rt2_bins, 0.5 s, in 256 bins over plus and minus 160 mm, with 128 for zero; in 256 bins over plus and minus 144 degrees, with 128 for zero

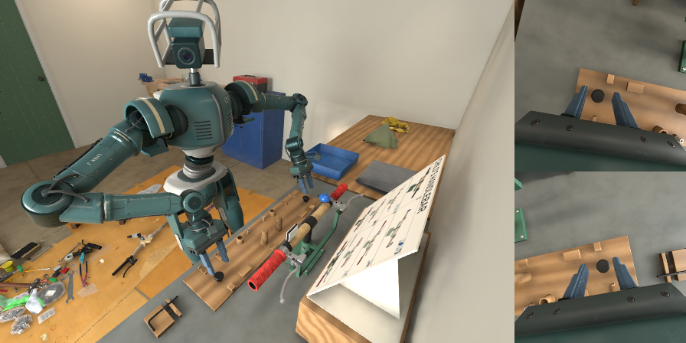R 380 -254 75, 42 0 -91, 0 -100 0, 45. L 384 277 75, 42 0 -91, 0 -100 0, 45. Base. Camera 768 -539 656, -56 67 -49, 77 64 0

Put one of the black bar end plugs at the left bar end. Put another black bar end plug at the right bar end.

0 127 127 96 128 128 128 150 125 128 96 128 128 128 150 128 128 128
